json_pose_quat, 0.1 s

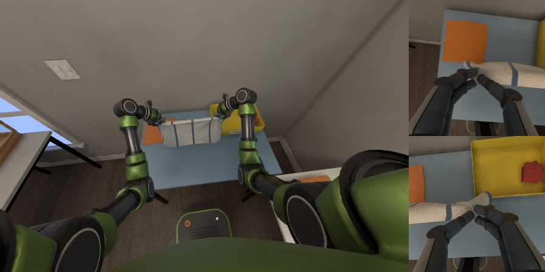R 641 -190 1082, 38 0 -93, 0 -100 0, 0, tips 0 -13 144, 12 3 145, -12 2 146. L 642 188 1080, 38 0 -93, 0 -100 0, 0, tips 0 9 146, 12 -7 147, -12 -6 147. Base. Head -8 56. Camera 103 -10 1698, 55 -8 -83, -14 -99 0
{"right": {"position": [0.641, -0.190, 1.082], "rotation": [0.001, -0.981, 0.000, -0.192], "gripper": 0.000, "thumb": [0.000, -0.013, 0.144], "index": [0.012, 0.003, 0.145], "middle": [-0.012, 0.002, 0.146]}, "left": {"position": [0.642, 0.188, 1.080], "rotation": [0.001, 0.981, 0.000, 0.193], "gripper": 0.000, "thumb": [0.000, 0.009, 0.146], "index": [0.012, -0.007, 0.147], "middle": [-0.012, -0.006, 0.147]}, "base": [0.000, 0.000, 0.000], "head": [-0.138, 0.978]}

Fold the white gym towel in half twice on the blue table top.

{"right": {"position": [0.636, -0.191, 1.035], "rotation": [-0.002, -0.989, 0.001, -0.146], "thumb": [0.000, -0.004, 0.140], "index": [0.012, -0.002, 0.143], "middle": [-0.012, -0.007, 0.142]}, "left": {"position": [0.637, 0.188, 1.036], "rotation": [-0.001, 0.988, 0.002, 0.152], "thumb": [0.000, -0.006, 0.139], "index": [0.012, 0.003, 0.142], "middle": [-0.012, 0.005, 0.141]}}
